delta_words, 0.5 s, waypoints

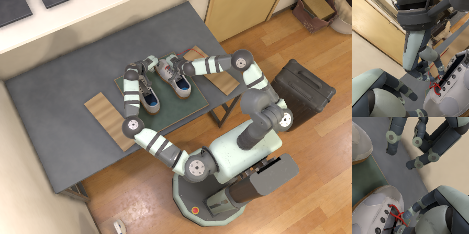R 64 1383 788, 8 99 14, -59 -7 80, 6, tips 13 26 105, 13 52 106, 5 37 62, -9 34 56. L -17 1342 759, 20 96 21, -59 29 -76, 9, tips 13 -24 105, 13 -55 106, 5 -37 62, -8 -34 55. Base. Camera 2260, 6 94 35, 100 -6 0

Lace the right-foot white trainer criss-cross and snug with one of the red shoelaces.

R left 1 down 3 near 2 tipaway 2 ccw 2 tipright 4 close 6t500503500i500497500r500500500 L up 1 close 1t500500500i500500500m500500500r500500500 B500500500
